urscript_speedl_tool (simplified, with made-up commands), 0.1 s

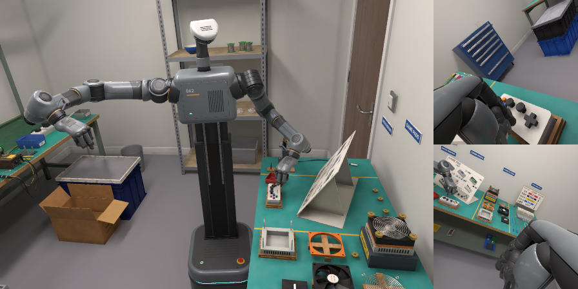R -513 476 1038, 15 98 12, 89 -8 -45, 0, tips 24 44 80, 24 48 124, 6 44 75, -13 40 67. L 237 838 1258, -13 99 -7, 64 14 75, 0, tips 24 -44 81, 24 -47 124, 6 -44 75, -13 -40 67. Base. Camera 910, -3 44 90, 100 8 0

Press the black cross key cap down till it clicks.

right: speedl(in_tool([0.000, 0.000, 0.000, 0.00, 0.00, 0.00]), a=5)
right: rq_move(255)
right: set_thumb([0.000, 0.000, 0.000])
right: set_index([0.000, 0.000, 0.000])
right: set_middle([0.000, 0.000, 0.000])
right: set_ring([0.000, 0.000, 0.000])
left: speedl(in_tool([0.004, -0.017, -0.161, 0.00, 0.00, 0.00]), a=5)
left: rq_move(255)
left: set_thumb([0.000, 0.000, 0.000])
left: set_index([0.000, 0.000, 0.000])
left: set_middle([0.000, 0.000, 0.000])
left: set_ring([0.000, 0.000, 0.000])
set_base([0.000, 0.000, 0.00])
